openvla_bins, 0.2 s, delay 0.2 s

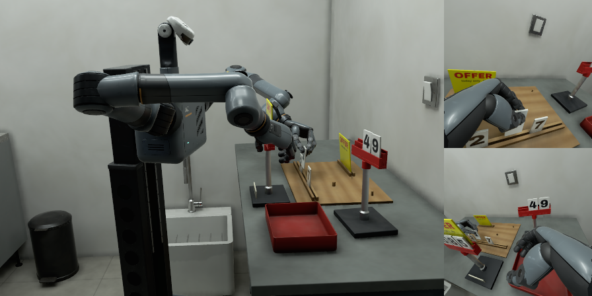R 132 2 1127, -9 50 86, 99 9 5, 40, tips 17 18 124, 26 75 125, 6 75 124, -15 75 121. L 298 5 1509, 3 84 -54, -100 4 2, 0, tips 17 -38 123, 24 -53 125, 6 -53 124, -13 -52 121. Base. Camera 1384, -5 -97 -26

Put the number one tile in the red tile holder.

128 128 128 128 128 128 105 128 128 128 128 128 128 128 128 128 128 128 128 128 112 122 128 128 128 1 128 128 128 128 128 128 128 128 128 128 128 128 128 128 128
